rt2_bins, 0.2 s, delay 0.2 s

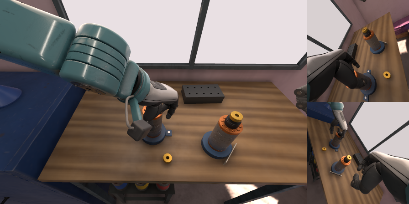R 333 -284 1075, 0 0 -100, 87 50 0, 5, tips 18 33 106, 18 62 107, 6 43 74. L 396 -14 983, -1 1 -100, -66 75 1, 26, tips 15 -18 124, 15 -75 125, 6 -44 74. Base. Head 1 46. Camera 189 1 1267, 69 1 -72, 2 -100 0

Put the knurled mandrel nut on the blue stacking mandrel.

0 128 128 128 128 128 128 242 128 128 128 128 128 128 128 128 128 116 122 110 127 128 116 186 128 128 128 128 128 128 128 128 128 128 128 128 128 128
